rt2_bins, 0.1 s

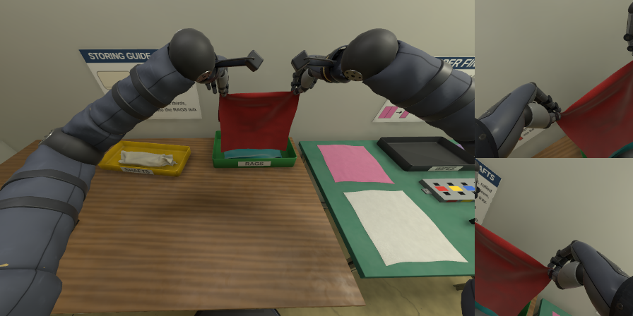R 620 -180 1184, 45 7 -89, 89 7 46, 0, tips 16 44 122, 22 57 125, 4 54 124, -12 52 122, -27 53 110. L 617 41 1184, 45 -6 -89, -89 5 -46, 0, tips 15 -41 125, 22 -53 126, 4 -51 125, -13 -47 122, -28 -49 109. Base. Head 0 44. Camera 133 0 1370, 72 0 -70, 0 -100 0

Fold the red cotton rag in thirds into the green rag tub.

0 131 127 125 128 128 128 255 128 128 128 128 128 128 128 128 128 128 128 128 128 128 128 132 127 125 128 128 128 254 128 128 128 128 128 128 128 128 128 128 128 128 128 128 128 128 128 128 128 128
